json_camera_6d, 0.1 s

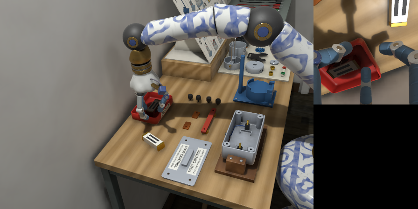R -21 18 959, 14 81 57, -98 18 -1, 46, tips 0 -31 146, 26 16 146, -26 16 146. Base. Camera 638, -10 -80 -59
{"arm": {"position": [-0.021, 0.018, 0.959], "rotation": [0.112, 0.563, -0.819, -0.984, 0.179, -0.011], "gripper": 0.046, "thumb": [0.000, -0.031, 0.146], "index": [0.026, 0.016, 0.146], "middle": [-0.026, 0.016, 0.146]}, "base": [0.000, 0.000, 0.000]}

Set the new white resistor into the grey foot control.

{"arm": {"position": [-0.020, 0.046, 0.926], "rotation": [0.391, 0.498, -0.774, -0.912, 0.320, -0.255], "gripper": 0.046, "thumb": [0.000, -0.031, 0.146], "index": [0.027, 0.016, 0.146], "middle": [-0.027, 0.016, 0.146]}, "base": [0.000, 0.000, 0.000]}
